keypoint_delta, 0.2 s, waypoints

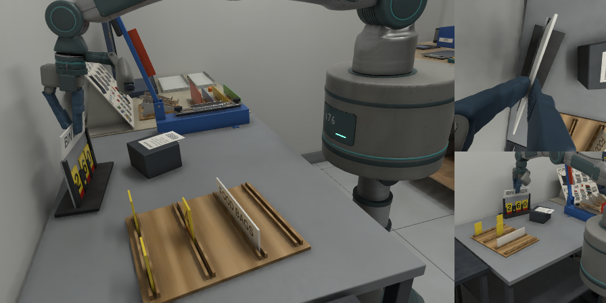R -393 264 741, -18 98 -8, 97 19 18, 4. Base. Camera 437, -3 43 90, 100 7 0

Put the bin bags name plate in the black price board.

R499501506498499501498499501 B500500500
